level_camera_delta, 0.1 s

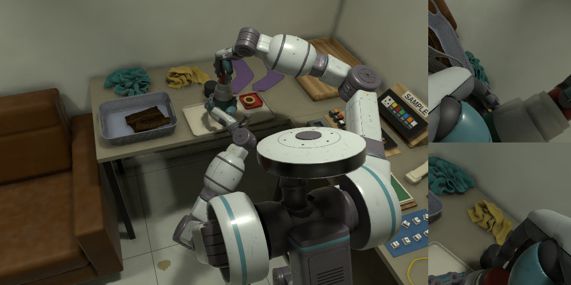R 60 856 1195, -1 100 -1, -48 0 88, 37, tips 22 28 153, 31 84 154, 6 86 154. L 62 972 1181, 13 0 99, 99 2 -13, 78, tips 26 -10 154, 31 -108 155, 7 -108 154. Base. Camera 1890, 1 73 68, 100 -2 0

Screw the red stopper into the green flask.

R500502503500551499485t500516497i499491498m500495499 L499507501499500499485t498449488i498533496m499518497 B500500500
